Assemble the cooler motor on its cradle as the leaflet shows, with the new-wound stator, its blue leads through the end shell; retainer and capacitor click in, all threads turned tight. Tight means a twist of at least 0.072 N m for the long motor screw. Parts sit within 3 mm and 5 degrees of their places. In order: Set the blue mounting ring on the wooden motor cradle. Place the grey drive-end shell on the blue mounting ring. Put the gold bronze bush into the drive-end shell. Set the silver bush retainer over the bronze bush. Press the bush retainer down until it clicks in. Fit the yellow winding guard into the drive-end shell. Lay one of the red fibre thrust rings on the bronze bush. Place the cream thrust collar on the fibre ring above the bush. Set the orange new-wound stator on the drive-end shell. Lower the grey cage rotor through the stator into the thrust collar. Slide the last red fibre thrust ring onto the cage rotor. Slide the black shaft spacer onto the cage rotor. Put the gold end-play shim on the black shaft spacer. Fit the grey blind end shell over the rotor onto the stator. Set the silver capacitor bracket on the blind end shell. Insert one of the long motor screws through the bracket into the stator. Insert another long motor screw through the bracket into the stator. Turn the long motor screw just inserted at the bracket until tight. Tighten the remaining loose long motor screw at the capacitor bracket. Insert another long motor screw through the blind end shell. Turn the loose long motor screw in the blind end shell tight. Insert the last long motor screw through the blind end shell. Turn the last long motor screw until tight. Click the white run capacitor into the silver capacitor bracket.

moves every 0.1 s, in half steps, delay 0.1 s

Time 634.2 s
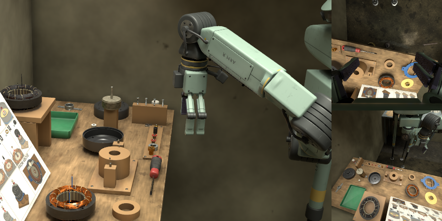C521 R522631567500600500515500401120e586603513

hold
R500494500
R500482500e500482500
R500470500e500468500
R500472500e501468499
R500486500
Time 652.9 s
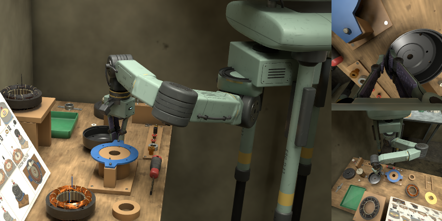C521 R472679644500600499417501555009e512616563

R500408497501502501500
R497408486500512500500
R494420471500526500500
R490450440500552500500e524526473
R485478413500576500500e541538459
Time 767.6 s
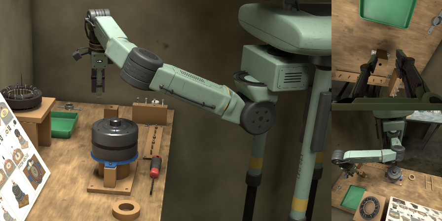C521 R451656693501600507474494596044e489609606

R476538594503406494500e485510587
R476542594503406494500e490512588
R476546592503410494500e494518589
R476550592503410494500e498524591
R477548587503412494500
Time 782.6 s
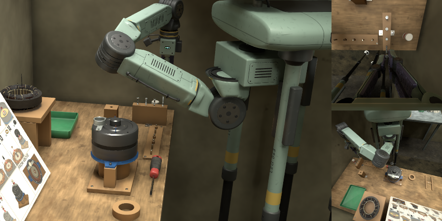C521 R508646711500600500506500600008e469604631

R477466449
R466472425
R459474411e502526415
R458474407e507526412
R456472406e528504398
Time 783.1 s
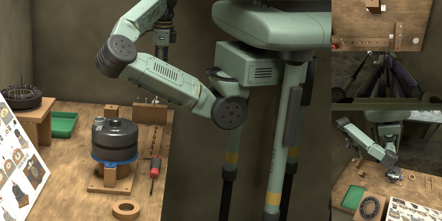C521 R501636696500600501506499600008e471605616

R456470403e548486389
R456472406e555486396
R456472406499500501500e565486400
R456472406e571486408
R456470403e573488418
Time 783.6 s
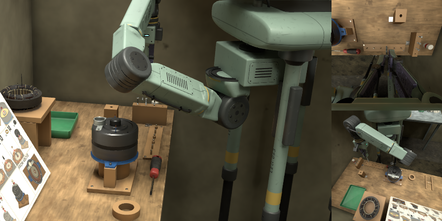C521 R489628670500600501506499600008e483605588

R456470406e572490428
R455472404e567496439
R456472406e570490447
R456472406e580478454
R456472406e582470464
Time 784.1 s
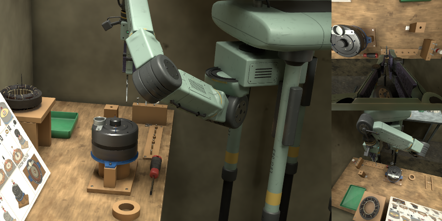C521 R478620644500600501506499600008e502603569

R456474406e577472473
R464484424e556480483
R471494440e538490488
R475506453e522502488
R480516460e514512485
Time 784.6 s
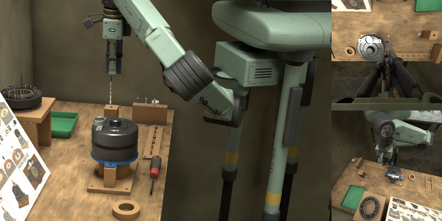C521 R468615622500600501506499600008e519597562

R487530472
R494540486
R498528496
hold
hold
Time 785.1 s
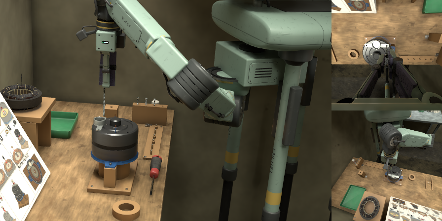C521 R465622616500600500506500600008e521602558

hold
hold
R499506501
R499512501
R499512501
R500510500
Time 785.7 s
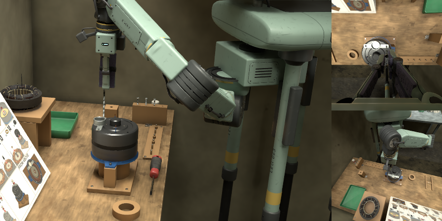C521 R465623616500600500506500600008e521602558

R500506500
hold
hold
R500518500
R499538499
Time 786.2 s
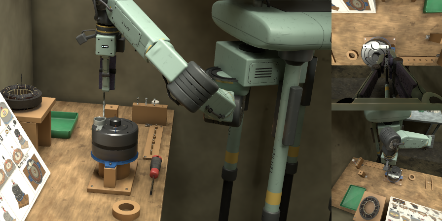C521 R465625616500600500506500600008e521603558

R499548499
R501548499e515510489
R501546499e525496493
R500546500e520498493
R500540500
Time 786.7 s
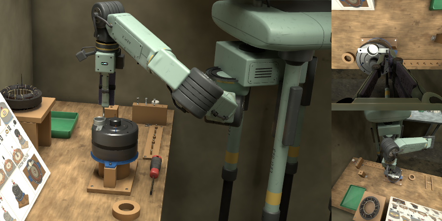C521 R465637616500600500506500600008e524606555

R500532500
R500522500
R500516500
R500512500
R500510500
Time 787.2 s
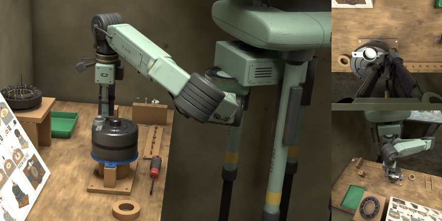C521 R465645616500600500506500600008e525608554

hold
hold
R499502501500500500510
R499500501500500500507
hold
hold
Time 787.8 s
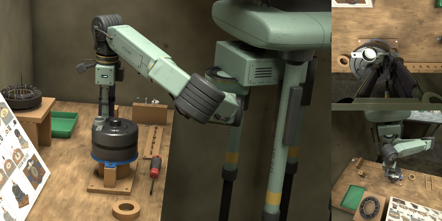C521 R465645616500600500506500600013e525609553

hold
hold
hold
R500480500500502500503
R501462501
R503460508500500500500
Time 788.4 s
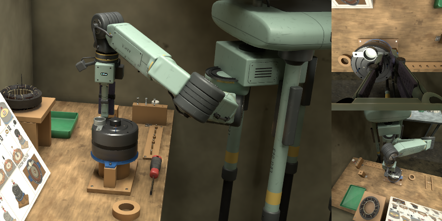C521 R465642616500600500506500600017e525608554

R507470520
R519484547
R527494571
R529500572
R524502560
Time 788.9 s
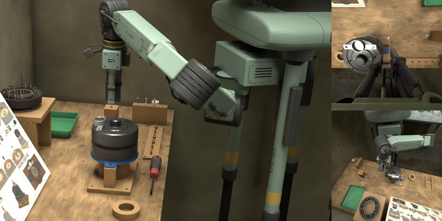C521 R469637628500600500506500600018e523601558

R521508554e471494517
R524514563e451512518
R529520578e440508527
R535526595e425506540
R538528600e412512552
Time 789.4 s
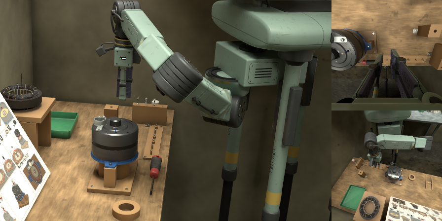C521 R476640646500600500506500600018e512600564

R537528599e411514562
R538526600e410516575
R540526602e412518585
R540528602e419512594
R538526600e428510602
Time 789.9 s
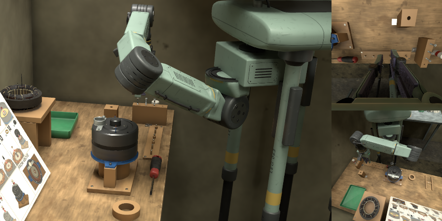C521 R487648674500600499506501600018e488602583

R538526600e437510607
R538528603e443518613
R537526602e453520617
R537524596e468510606
R529520578e478512589
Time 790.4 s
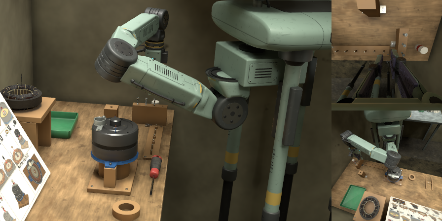C521 R497655701500600499506501600018e471606613

R521514554e482526567
R510508528e487522535
hold
hold
hold
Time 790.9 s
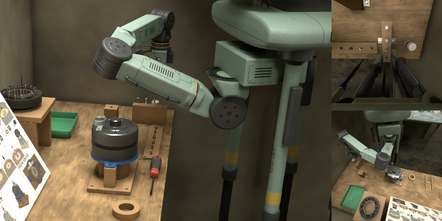C521 R501658711500600500506500600018e467609629

hold
R499516501
R497530500
R497534500
R500526500
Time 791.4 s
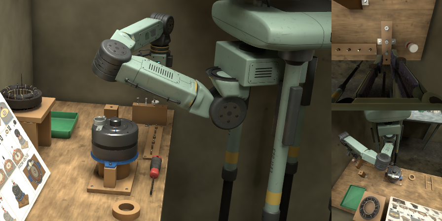C521 R501662711500600500506500600018e467610628

R501516499
hold
hold
hold
R499498501500500500482
hold
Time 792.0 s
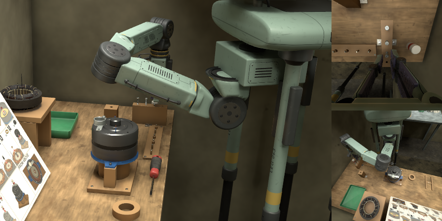C521 R501665711500600500506500600018e466612628

R500500500
hold
hold
hold
hold
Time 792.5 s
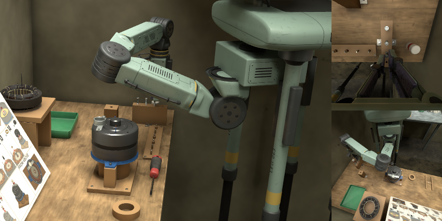C521 R501665711500600500506500600008e466612628

hold
R500476500
R500450500
R500436500e509478502
R500434500
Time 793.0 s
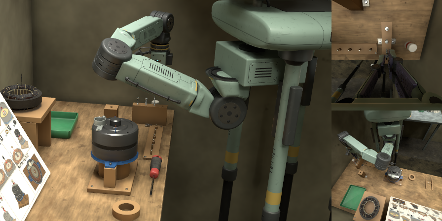C521 R501658711500600500506500600008e467609628

R500430500
R500432497
R495446485500504500500
R489462465500508500500
R477468436499514499500e498516446
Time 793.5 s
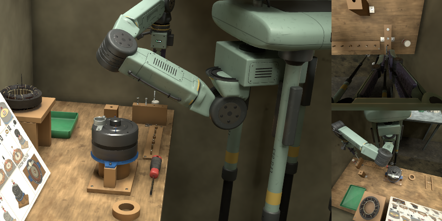C521 R500641709500600501508499600008e470603627

R471468411499518499500e498530425
R466470401500522500500e513518406
R467470397499522501500e529500397
R467468397497522500500e543490393
R466470398497524500500e552490396
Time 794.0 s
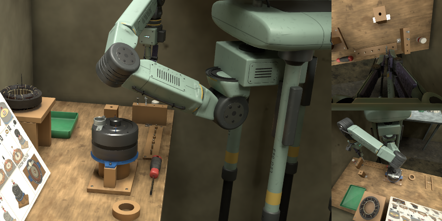C521 R492632684500600501526499597008e473607605

R466470398497524500500e565484400
R466468395497522500500e578480400
R466468395497522500500e585480407
R467468397500522500500e575494425
R466468395500524500500e572500433
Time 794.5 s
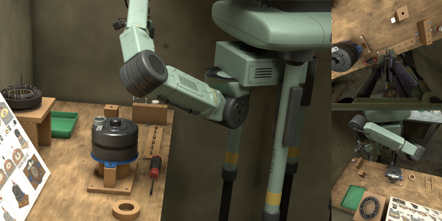C521 R483624656500600500546500589008e491603578

R466470398499524501500e582486443
R464470397497522500500e595472449
R466472395497522500500e596468460
R464480397499522501500e588476469
R464488394499524501500e580482475
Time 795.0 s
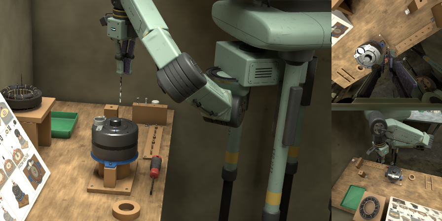C521 R474616628501600501564499577008e514599563

R464494394499524501500e566490482
R466500395499522501500e552494485
R466508401499520501500e539502487
R469518412499520501500e526510486
R479532443499514501500e514520485
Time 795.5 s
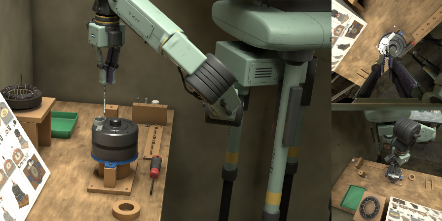C521 R465616601500600501579499562008e531597557

R489540474
R497530492
R499512499
hold
hold
R499506501
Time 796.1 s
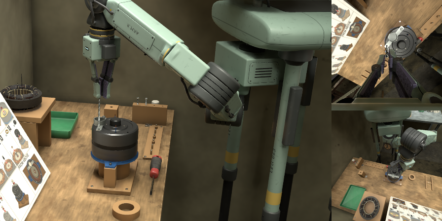C521 R463622595500600501581500558008e533602554

R499510501
R500512500
R500512500
hold
hold
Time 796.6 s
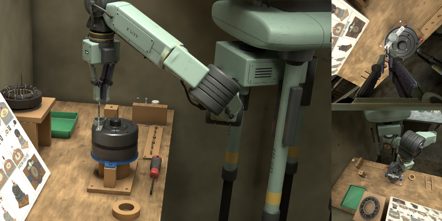C521 R463625595500600501581500558008e533603554

hold
R500518500
R500538500
R500548500
R501548499
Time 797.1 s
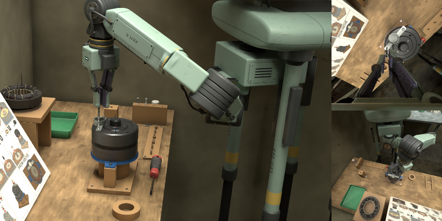C521 R463630595500600501581500558008e534605553

R501546499
R500544500500502500500e514504497
R499540501e520486502
R500532500499500499500e516490501
R501524499
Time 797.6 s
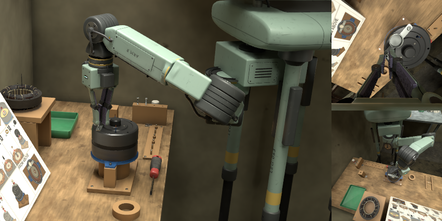C521 R463642595500600500582500558008e537608551

R500516500
R500510500
R500508500
R500506500
hold
hold
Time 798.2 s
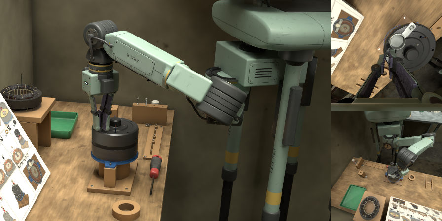C521 R463645595500600500581500558008e538608551

R497504500500542500500
R494502497500586500500e491516495
R493502499500602500500e494508497
R493502499500604500500e497500500
R493502502500604500500e493506499
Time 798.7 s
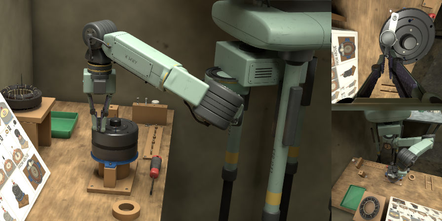C521 R462645595500600500600500502008e536611550

R493502502501604501500e494504500
R493502502501604501500e499498501
R494502503500602500500e494500500
R495502506500604500500e494494503
R495502506500606500500e493506499
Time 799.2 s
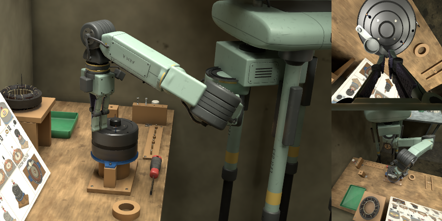C521 R461645595501600500559500419008e535611550

R497502506501606501500e496502502
R497502506501598501500e493508499
R499502504500562500500
R497502503500522500500
hold
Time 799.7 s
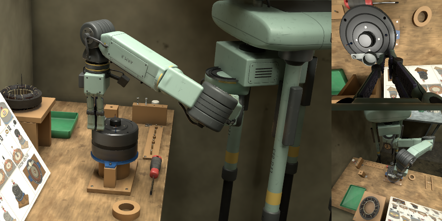C521 R461645596501600500488500401008e533612550

hold
R497504500501500501510
R497504500501492501506
R500504497500450500500
R501500496500406500500e527456512
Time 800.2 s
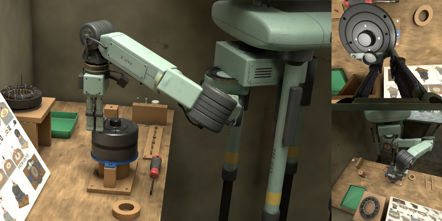C521 R460646596500600500493500400015e533612550

R501500493500384500500
R503500494500382500500e525464512
R505500494500380500500e519480506
R504500496500382500500e510496501
R506500497500382500500e506506497
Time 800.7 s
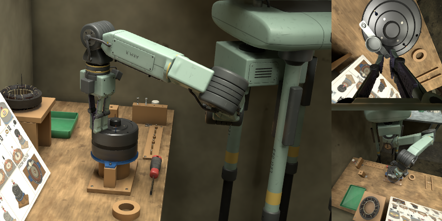C521 R461646595500600500584500446014e539603553

R507500498500382500500e507502498
R507500501500382500500e508496500
R506500503500392500500e501506496
R504500501500432500500e497512494
R501502499500476500500
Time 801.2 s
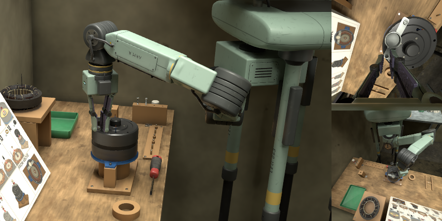C521 R463646595500600500590500544014e540603552

hold
hold
R500500500500500500493
hold
hold
hold
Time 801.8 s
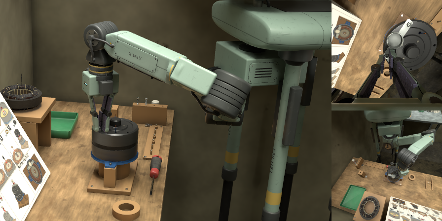C521 R463646595500600500587500549009e540604552

R499500499500508500500
R497500500500544500497
R496500499500580500500
R493500499500600500500e473540488
R494500500500602500500e484516496
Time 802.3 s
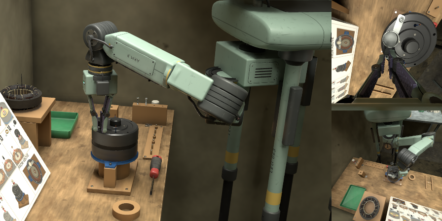C521 R462646594500600500598500519008e538609550

R493498502500602500500e496496502
R493498502500602500500e493500502
R494498503500602500500e493502502
R494498503500604500500e492504500
R496498504501600501500e497494503
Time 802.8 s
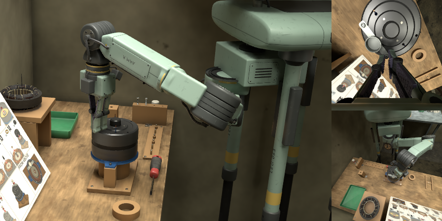C521 R461646595501600500571500430008e535611550

R497496506501604501500e493506499
R497496506500604500500e493506499
R497496506500596500500e494502500
R499496504499560501500
hold
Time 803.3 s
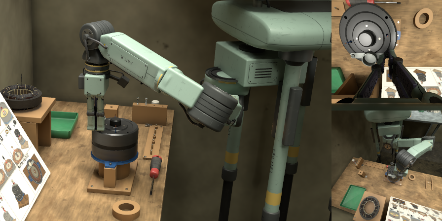C521 R461646596501600500486500401008e533612550

hold
hold
R497496500501498501506
hold
hold
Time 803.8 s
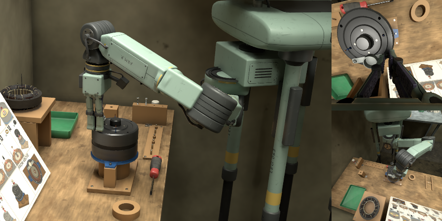C521 R461646596500600500476500403009e533613550

hold
R501502499500478500500
R501502496500436500500
R501500496500406500500e526454513
R503500494500398500500
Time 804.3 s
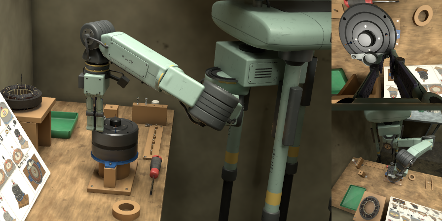C521 R460646596500600500498500400014e534610551

R503500494500396500500e523464513
R503500494500398500500e513484507
R503500494500398500500e506498500
R506500497500396500500e507498498
R507500498500398500500e506502497
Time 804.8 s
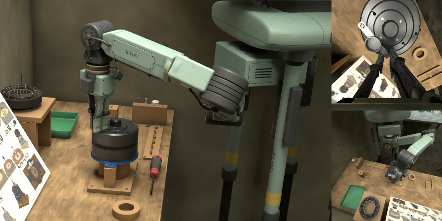C521 R461646595500600500581500442014e539603553

R506500500500398500500e507502498
R506502500500400500500e507498501
R504502501500398500500e504502498
R504500501500420500500e503504497
R501500501500460500500
